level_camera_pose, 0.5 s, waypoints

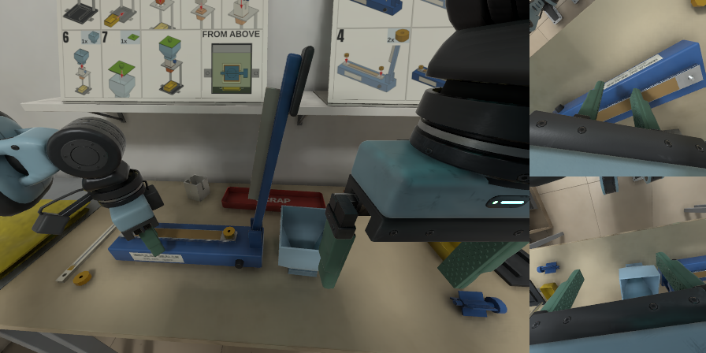R 119 164 90, 0 100 0, -100 0 0, 110. L -227 307 231, 6 100 1, -67 4 74, 41. Base. Camera 1152, 0 54 84, 100 0 0
R530541273500600500400500500110 L443577308506600501433504574041 B500500500

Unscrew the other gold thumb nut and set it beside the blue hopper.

L472572315512599501489501599041
